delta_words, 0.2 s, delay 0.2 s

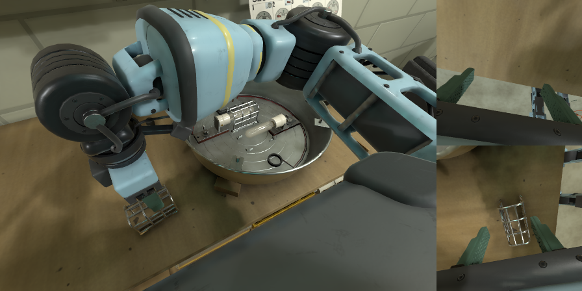R -129 312 147, 0 100 1, 54 1 -84, 68. L -465 263 -59, 1 100 0, 90 -1 44, 110. Base. Head -26 52. Camera 412, 0 78 62, 100 0 0

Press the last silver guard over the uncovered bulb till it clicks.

R left 12 down 10 near 16 tipaway 0 L right 0 tipaway 0 E500500
